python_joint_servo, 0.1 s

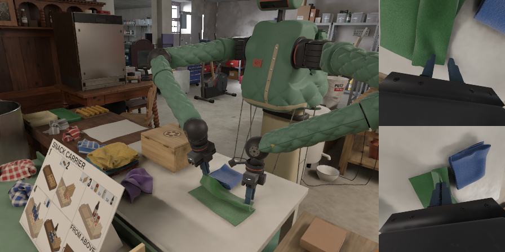R joints 87 9 -113 86 -74 71 -19, 689 149 85, -30 0 -95, -95 -1 30, 3. L joints 87 58 -124 118 63 -59 -3, 616 322 20, 8 3 -100, -95 -31 -9, 31. Torso joints 786. Camera 1325 798 616, -60 -72 -35, -77 63 2
right.servo_j([1.516, 0.158, -1.969, 1.498, -1.290, 1.242, -0.340])
right.gripper.move(0.003)
left.servo_j([1.525, 1.010, -2.161, 2.052, 1.107, -1.027, -0.045])
left.gripper.move(0.031)
torso.move(0.786)

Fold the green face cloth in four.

right.servo_j([1.515, 0.158, -1.969, 1.497, -1.289, 1.243, -0.340])
left.servo_j([1.487, 1.010, -2.129, 2.042, 1.093, -1.033, -0.049])
